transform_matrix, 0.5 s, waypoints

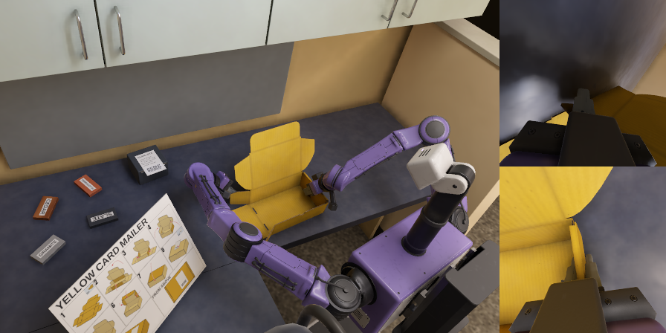R 498 -80 28, 52 -4 -85, -8 -100 0, 13. L 630 182 30, -13 -70 -70, 2 -71 70, 0. Base. Camera -154 815 1188, 53 -47 -71, -57 -81 11
right matrix: 0.851 -0.083 0.519 0.498 -0.070 -0.997 -0.044 -0.080 0.521 0.001 -0.854 0.028; gripper: 0.013
left matrix: 0.991 0.022 -0.129 0.630 -0.075 -0.711 -0.699 0.182 -0.107 0.703 -0.704 0.030; gripper: 0.000
base: 0.000 0.000 0.000

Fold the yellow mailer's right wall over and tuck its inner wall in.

right matrix: 0.823 -0.083 0.562 0.499 -0.068 -0.997 -0.048 -0.081 0.564 0.001 -0.826 0.015; gripper: 0.008
left matrix: 0.991 0.022 -0.128 0.631 -0.075 -0.711 -0.699 0.182 -0.107 0.703 -0.703 0.029
